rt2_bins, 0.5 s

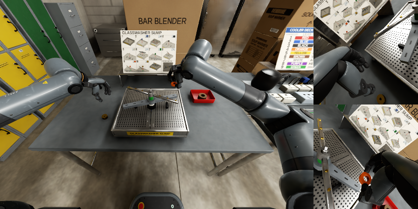R 611 -97 227, 1 0 -100, 95 33 1, 14, tips 17 25 107, 26 67 109, 6 45 64, -13 42 57. L 567 287 184, 1 0 -100, -96 28 -1, 43, tips 17 -17 123, 26 -77 125, 6 -76 125, -13 -40 66. Base. Head 0 45. Camera 131 0 554, 71 0 -71, 0 -100 0

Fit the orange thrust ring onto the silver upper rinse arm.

0 116 210 132 129 128 142 255 128 128 128 128 128 128 128 128 128 128 128 128 124 172 49 129 129 143 140 128 128 128 128 128 128 128 128 128 128 128 128 128 128 128 128 128
